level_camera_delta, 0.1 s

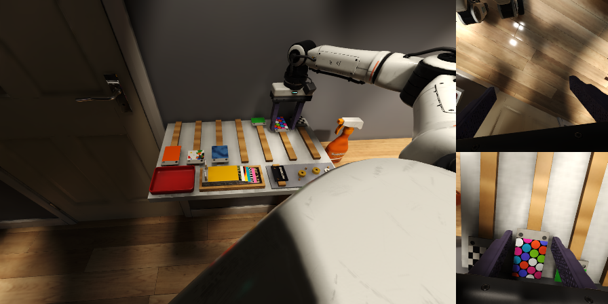R 211 434 560, 0 100 0, -100 0 -6, 68. L -404 207 16, 0 100 0, -76 0 -65, 128. Base. Head -40 46. Camera 461, 0 72 70, 100 0 0

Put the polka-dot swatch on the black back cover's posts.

R500503500500500500500 L500500500
